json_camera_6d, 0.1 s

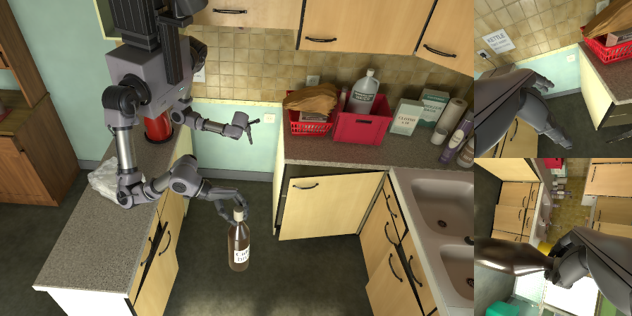R 5 197 1050, 49 87 -7, 79 -41 45, 21, tips 14 29 124, 22 66 126, 5 64 125, -12 58 122, -30 58 109. L 65 -121 1774, 27 69 67, 17 65 -74, 96, tips 15 12 123, 26 -105 124, 5 -106 125, -16 -106 122, -40 -102 103. Base. Camera 1356, 2 -72 -69
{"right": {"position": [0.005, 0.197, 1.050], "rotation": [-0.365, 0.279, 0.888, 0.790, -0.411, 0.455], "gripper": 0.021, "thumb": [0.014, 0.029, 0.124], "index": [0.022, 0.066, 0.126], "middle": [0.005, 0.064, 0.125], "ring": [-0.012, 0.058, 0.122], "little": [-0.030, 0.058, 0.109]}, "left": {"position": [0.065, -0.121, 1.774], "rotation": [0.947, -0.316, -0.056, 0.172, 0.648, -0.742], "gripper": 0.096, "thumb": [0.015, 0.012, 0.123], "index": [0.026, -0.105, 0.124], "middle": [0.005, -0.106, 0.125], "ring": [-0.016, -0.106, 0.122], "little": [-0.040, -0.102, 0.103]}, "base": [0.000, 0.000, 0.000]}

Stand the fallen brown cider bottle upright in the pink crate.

{"right": {"position": [0.005, 0.194, 1.048], "rotation": [-0.364, 0.281, 0.888, 0.789, -0.415, 0.454], "gripper": 0.007, "thumb": [0.017, 0.062, 0.110], "index": [0.020, 0.043, 0.117], "middle": [0.005, 0.052, 0.120], "ring": [-0.012, 0.058, 0.121], "little": [-0.031, 0.058, 0.109]}, "left": {"position": [0.065, -0.121, 1.773], "rotation": [0.947, -0.317, -0.056, 0.174, 0.650, -0.740], "gripper": 0.096, "thumb": [0.015, 0.012, 0.123], "index": [0.026, -0.105, 0.124], "middle": [0.005, -0.106, 0.125], "ring": [-0.016, -0.106, 0.122], "little": [-0.040, -0.102, 0.103]}, "base": [0.048, 0.000, 0.128]}
